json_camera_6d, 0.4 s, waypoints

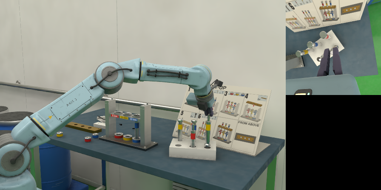R 270 73 1272, 34 72 60, 80 12 -59, 9. Base. Camera 497, 0 -98 -18
{"arm": {"position": [0.270, 0.073, 1.272], "rotation": [0.502, -0.679, 0.536, 0.795, 0.119, -0.595], "gripper": 0.009}, "base": [0.000, 0.000, 0.000]}

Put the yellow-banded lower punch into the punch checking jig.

{"arm": {"position": [0.222, 0.025, 1.239], "rotation": [0.500, -0.679, 0.538, 0.797, 0.117, -0.593], "gripper": 0.001}, "base": [-0.001, 0.000, 0.000]}
